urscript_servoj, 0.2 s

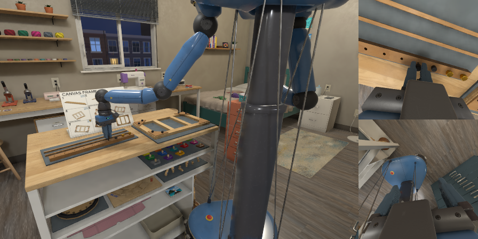R joints -4 -32 138 0 -107 4, 235 -205 115, 0 0 -100, 0 -100 0, 94. L joints 81 29 62 0 -91 -40, 161 737 57, 0 1 -100, 66 -75 -1, 13. Torso joints 747. Base. Camera -859 449 472, 94 -11 -31, -12 -99 -1
servoj([-0.0685, -0.5551, 2.4133, -0.0006, -1.8598, 0.0717]) # right
rq_move(1) # right
servoj([1.4150, 0.5037, 1.0870, -0.0048, -1.5852, -0.6939]) # left
rq_move(219) # left
set_torso([0.747])
set_base([0.000, 0.000, 0.0000])

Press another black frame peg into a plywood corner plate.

servoj([-0.0650, -0.5546, 2.4126, 0.0000, -1.8598, 0.0684]) # right
servoj([1.3965, 0.4461, 1.2648, -0.0027, -1.7107, -0.6802]) # left
rq_move(255) # left
set_base([0.000, 0.000, 0.0001])
